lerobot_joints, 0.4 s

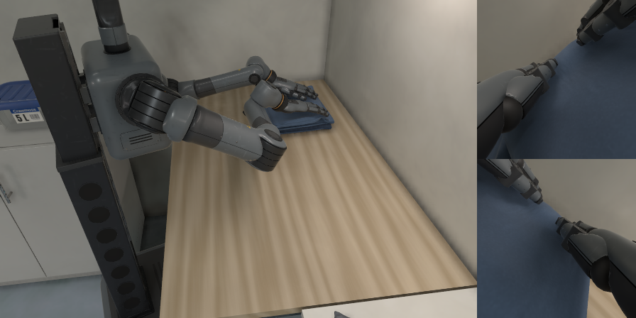R joints 54 25 -72 90 8 -77 88, 632 36 17, 23 -2 -97, 97 -9 23, 29, tips 58 103 74, 33 143 96, 6 153 101, -22 144 97. L joints 25 29 -21 93 32 -55 5, 682 179 17, 21 -9 -97, -89 40 -22, 28, tips 58 -103 74, 33 -143 96, 6 -153 101, -22 -144 97. Torso joints 571. Base. Camera -16 -954 705, 30 75 -58, 92 -40 -4
{"right_j1.pos": 54.0, "right_j2.pos": 24.7, "right_j3.pos": -72.3, "right_j4.pos": 89.9, "right_j5.pos": 7.9, "right_j6.pos": -77.1, "right_j7.pos": 87.9, "right_grip.pos": 30, "right_thumb_x.pos": 58.2, "right_thumb_y.pos": 102.9, "right_thumb_z.pos": 73.6, "right_index_x.pos": 33.4, "right_index_y.pos": 143.0, "right_index_z.pos": 95.8, "right_middle_x.pos": 5.6, "right_middle_y.pos": 153.2, "right_middle_z.pos": 100.6, "right_ring_x.pos": -21.8, "right_ring_y.pos": 143.9, "right_ring_z.pos": 97.0, "left_j1.pos": 24.8, "left_j2.pos": 28.7, "left_j3.pos": -20.9, "left_j4.pos": 93.4, "left_j5.pos": 32.3, "left_j6.pos": -55.1, "left_j7.pos": 4.9, "left_grip.pos": 30, "left_thumb_x.pos": 58.3, "left_thumb_y.pos": -103.0, "left_thumb_z.pos": 74.3, "left_index_x.pos": 33.4, "left_index_y.pos": -143.1, "left_index_z.pos": 96.0, "left_middle_x.pos": 5.6, "left_middle_y.pos": -152.7, "left_middle_z.pos": 100.9, "left_ring_x.pos": -21.9, "left_ring_y.pos": -144.4, "left_ring_z.pos": 96.8, "t1.pos": 571.3, "forward.pos": 0.0, "left.pos": 0.0, "turn_left.pos": 0.0}

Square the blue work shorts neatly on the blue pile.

{"right_j1.pos": 53.5, "right_j2.pos": 24.4, "right_j3.pos": -72.7, "right_j4.pos": 89.3, "right_j5.pos": 7.5, "right_j6.pos": -76.7, "right_j7.pos": 88.3, "right_grip.pos": 29, "right_thumb_x.pos": 59.1, "right_thumb_y.pos": 103.2, "right_thumb_z.pos": 73.7, "right_index_x.pos": 33.5, "right_index_y.pos": 142.1, "right_index_z.pos": 96.8, "right_middle_x.pos": 5.6, "right_middle_y.pos": 152.9, "right_middle_z.pos": 101.2, "right_ring_x.pos": -21.3, "right_ring_y.pos": 143.5, "right_ring_z.pos": 97.3, "left_j1.pos": 24.4, "left_j2.pos": 28.5, "left_j3.pos": -21.1, "left_j4.pos": 92.7, "left_j5.pos": 32.2, "left_j6.pos": -54.4, "left_j7.pos": 4.6, "left_grip.pos": 29, "left_thumb_x.pos": 58.3, "left_thumb_y.pos": -103.4, "left_thumb_z.pos": 74.5, "left_index_x.pos": 33.1, "left_index_y.pos": -142.6, "left_index_z.pos": 96.6, "left_middle_x.pos": 5.6, "left_middle_y.pos": -152.8, "left_middle_z.pos": 101.8, "left_ring_x.pos": -21.7, "left_ring_y.pos": -144.2, "left_ring_z.pos": 97.2, "t1.pos": 571.1, "forward.pos": 0.0, "left.pos": 0.0, "turn_left.pos": 0.0}
